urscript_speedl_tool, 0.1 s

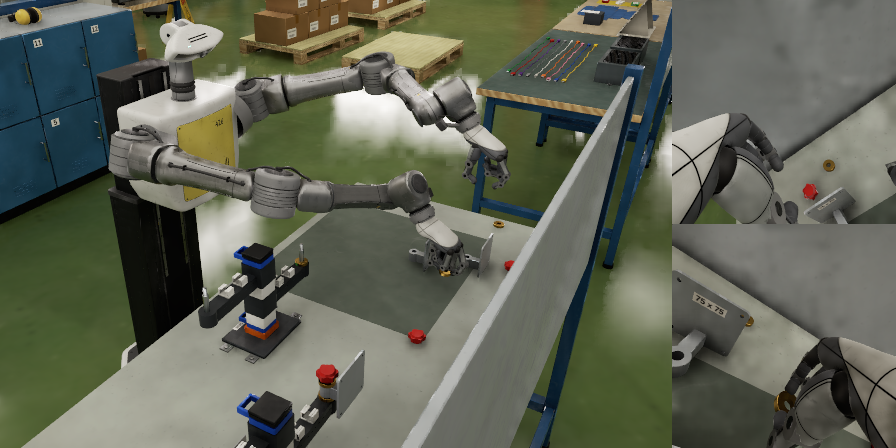R 281 892 1326, 1 100 -1, 77 -1 -64, 9, tips 18 38 121, 17 78 122, 7 49 68, -11 47 60. L 377 694 1418, 0 100 0, -87 0 49, 23, tips 15 -24 122, 17 -78 124, 7 -47 80, -11 -44 71. Base. Camera 940, 1 50 87, 100 -1 0

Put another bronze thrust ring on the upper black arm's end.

speedl(in_tool([-0.198, -0.065, -0.171, 0.03, 0.07, -0.09]), a=5) # right
rq_move(255) # right
set_thumb([0.000, 0.000, 0.000]) # right
set_index([0.000, 0.000, 0.000]) # right
set_middle([0.000, 0.000, 0.000]) # right
set_ring([0.000, 0.000, 0.000]) # right
speedl(in_tool([0.000, 0.000, 0.000, 0.00, 0.00, 0.00]), a=5) # left
rq_move(201) # left
set_thumb([0.000, 0.000, 0.000]) # left
set_index([0.000, 0.000, 0.000]) # left
set_middle([0.000, 0.000, 0.000]) # left
set_ring([0.000, 0.000, 0.000]) # left
set_base([0.000, 0.000, 0.00])
